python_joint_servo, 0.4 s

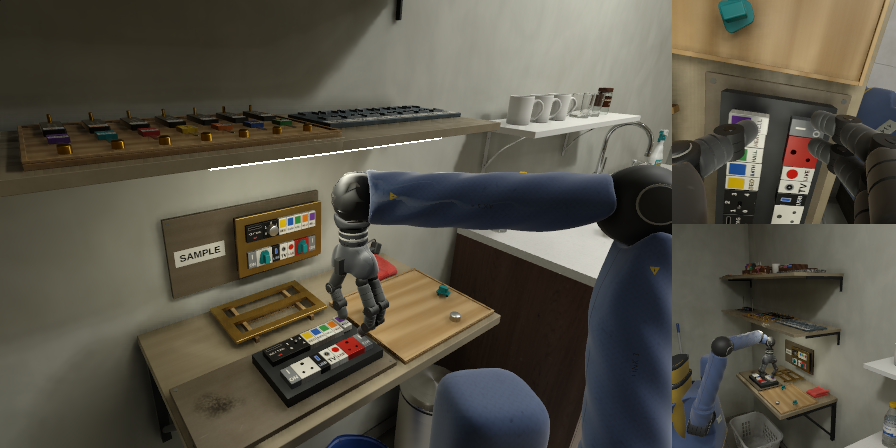R joints 162 11 -116 102 -73 71 -41, 508 54 84, -7 -4 -100, -83 -55 8, 52, tips 0 -38 177, 15 36 178, -15 37 179. Torso joints 186. Base. Camera -209 233 602, 91 -17 -38, -17 -98 2
arm.servo_j([2.833, 0.185, -2.017, 1.774, -1.271, 1.236, -0.711])
arm.gripper.move(0.052)
arm.move_thumb(0.000, -0.038, 0.177)
arm.move_index(0.015, 0.036, 0.178)
arm.move_middle(-0.015, 0.037, 0.179)
torso.move(0.186)
base.move(0.000, 0.000, 0.000)

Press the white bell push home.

arm.servo_j([2.808, 0.200, -1.994, 1.796, -1.260, 1.209, -0.674])
arm.gripper.move(0.051)
arm.move_index(0.015, 0.035, 0.178)
arm.move_middle(-0.015, 0.036, 0.179)
